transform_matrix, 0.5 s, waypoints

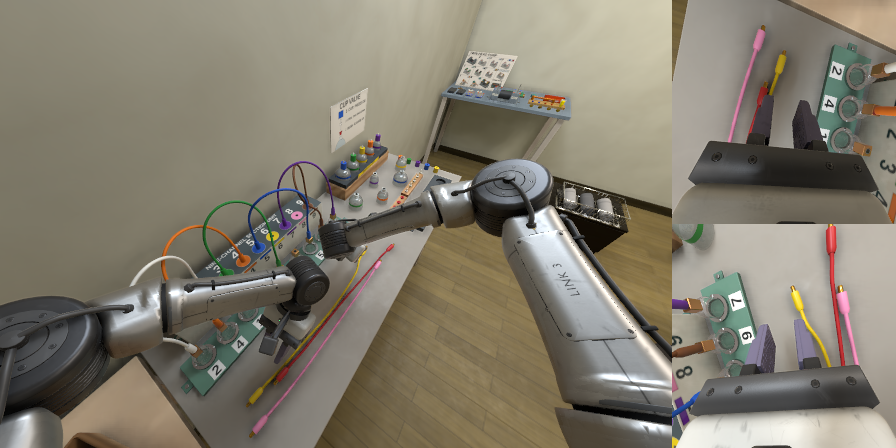R 587 -259 75, 35 -49 -80, -91 -38 -17, 27. L 411 24 85, -28 58 -76, 82 55 12, 27. Base. Camera 232 -34 612, 62 -30 -73, -43 -90 0
right matrix: 0.218 -0.910 0.353 0.587 -0.786 -0.378 -0.489 -0.259 0.578 -0.171 -0.798 0.075; gripper: 0.027
left matrix: -0.490 0.825 -0.282 0.411 0.596 0.553 0.582 0.024 0.636 0.117 -0.763 0.085; gripper: 0.027
base: 0.000 0.000 0.000

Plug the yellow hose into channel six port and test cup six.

right matrix: 0.350 -0.808 0.475 0.576 -0.479 -0.590 -0.650 -0.283 0.805 0.000 -0.593 0.056
left matrix: -0.250 0.906 -0.341 0.379 0.534 0.423 0.732 0.061 0.808 0.001 -0.589 0.055
